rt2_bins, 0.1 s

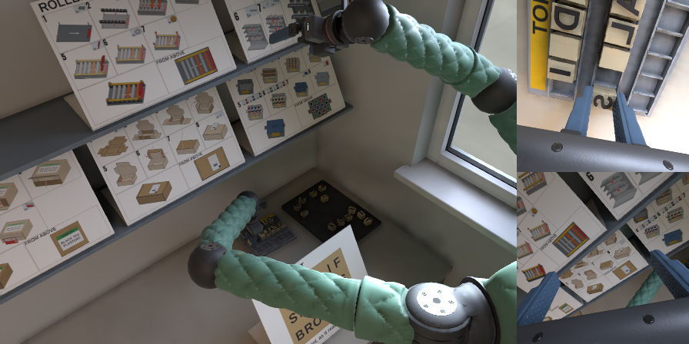R 589 440 945, 69 52 -51, 29 -84 -46, 110. L 791 569 35, 0 0 -100, -91 -42 0, 25. Base. Camera -372 644 1442, 74 -8 -67, -15 -99 -5

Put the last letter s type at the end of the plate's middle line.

0 128 128 128 128 128 128 0 128 128 128 128 128 128 172 128 128 128
